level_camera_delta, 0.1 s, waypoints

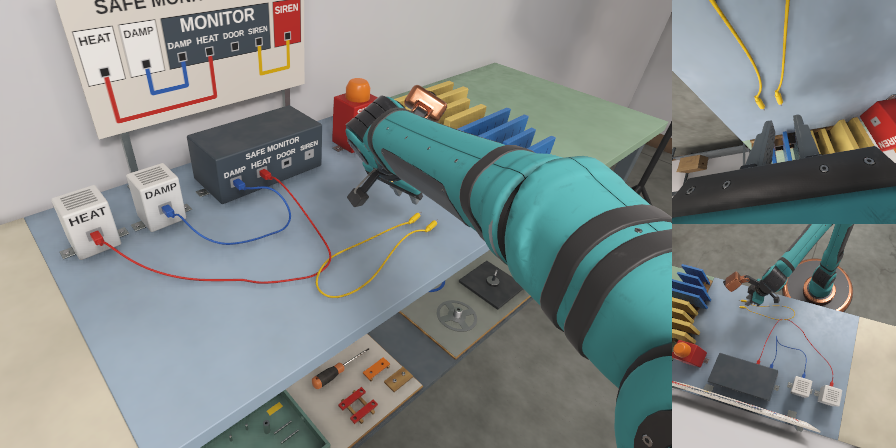R 154 490 719, 34 80 49, -78 -4 62, 27. Camera 579, 2 62 78, 100 -4 0

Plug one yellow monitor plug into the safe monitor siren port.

R506511504499502495500
